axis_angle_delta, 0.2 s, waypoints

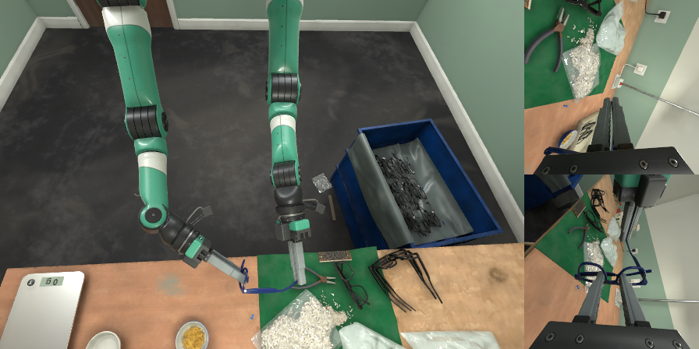R 627 -109 160, 71 64 -29, 40 -3 91, 27. L 678 21 176, 90 -14 -42, 44 33 84, 3. Base. Camera 693 -107 806, -42 18 -89, 31 95 5

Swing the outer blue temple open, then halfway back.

right position: 0.0 0.0 0.0; rotation: 0.61 -0.69 -0.39 0.1; gripper: 1.9
left position: -1.2 -0.7 -1.8; rotation: -0.82 0.41 0.40 10.1; gripper: 0.7
base: 0.0 0.0 0.0
